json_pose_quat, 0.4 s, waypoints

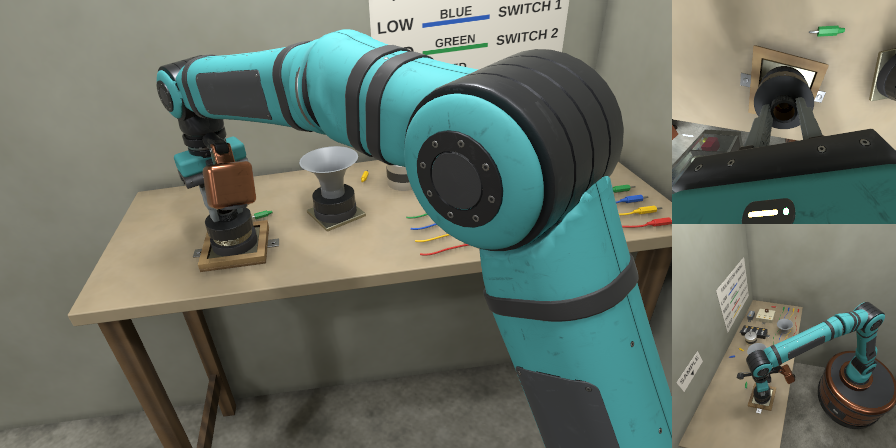R 780 359 88, 0 0 -100, 28 -96 0, 34. Camera 9 295 514, 83 -14 -55, -24 -96 -11
{"arm": {"position": [0.780, 0.359, 0.088], "rotation": [0.001, 0.990, 0.142, 0.000], "gripper": 0.034}}

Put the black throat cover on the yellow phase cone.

{"arm": {"position": [0.780, 0.358, 0.079], "gripper": 0.000}}
